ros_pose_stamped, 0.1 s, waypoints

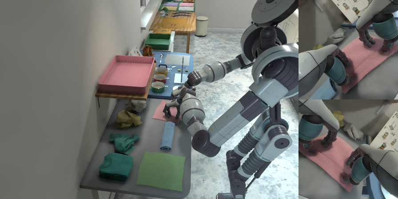R 492 -342 765, -4 0 -100, 100 -3 -4, 35, tips 22 30 153, 30 87 154, 6 84 154. L 520 -195 763, -4 2 -100, -93 36 5, 36, tips 22 -30 153, 30 -86 154, 6 -87 154. Base. Camera 456 1285 1892, 13 -82 -56, -99 -15 -1
right_pose: {position: {x: 0.4918, y: -0.3418, z: 0.7649}, orientation: {x: -0.717, y: -0.697, z: 0.014, w: 0.016}}
right_gripper: {position: 0.0352}
right_thumb: {thumb_x: 0.0216, thumb_y: 0.0296, thumb_z: 0.1531}
right_index: {index_x: 0.0299, index_y: 0.0867, index_z: 0.1542}
right_middle: {middle_x: 0.0057, middle_y: 0.0838, middle_z: 0.1542}
left_pose: {position: {x: 0.5201, y: -0.1946, z: 0.7633}, orientation: {x: 0.564, y: -0.826, z: -0.019, w: 0.014}}
left_gripper: {position: 0.0363}
left_thumb: {thumb_x: 0.0215, thumb_y: -0.0296, thumb_z: 0.1527}
left_index: {index_x: 0.0298, index_y: -0.0858, index_z: 0.1544}
left_middle: {middle_x: 0.0059, middle_y: -0.0867, middle_z: 0.1542}
base: {forward: 0.0000, left: 0.0000, turn_left: 0.000}

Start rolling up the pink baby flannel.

right_pose: {position: {x: 0.4908, y: -0.3419, z: 0.7637}, orientation: {x: -0.716, y: -0.697, z: 0.015, w: 0.016}}
right_gripper: {position: 0.0439}
right_thumb: {thumb_x: 0.0215, thumb_y: 0.0240, thumb_z: 0.1531}
right_index: {index_x: 0.0299, index_y: 0.0903, index_z: 0.1542}
right_middle: {middle_x: 0.0057, middle_y: 0.0866, middle_z: 0.1542}
left_pose: {position: {x: 0.5182, y: -0.1942, z: 0.7610}, orientation: {x: 0.563, y: -0.826, z: -0.020, w: 0.013}}
left_gripper: {position: 0.0497}
left_thumb: {thumb_x: 0.0215, thumb_y: -0.0221, thumb_z: 0.1533}
left_index: {index_x: 0.0298, index_y: -0.0935, index_z: 0.1551}
left_middle: {middle_x: 0.0059, middle_y: -0.0929, middle_z: 0.1549}
base: {forward: 0.0002, left: 0.0002, turn_left: 0.000}
